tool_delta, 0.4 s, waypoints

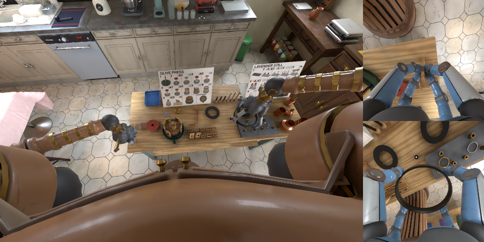R 418 721 373, 0 100 0, 37 0 -93, 140, tips 0 -79 180, 79 0 179, 0 80 179, -80 0 179. L -360 854 257, 0 100 0, -77 -1 -64, 6, tips 0 12 177, 13 -4 177, 2 -13 177, -11 3 176. Base. Camera 1743, 0 91 42, 100 0 0

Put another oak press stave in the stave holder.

R500500499500500500485t499518499i466504495m499463496r537505495 L501497477500500498494t500473481i464509472m496536473r532493476 B500500500
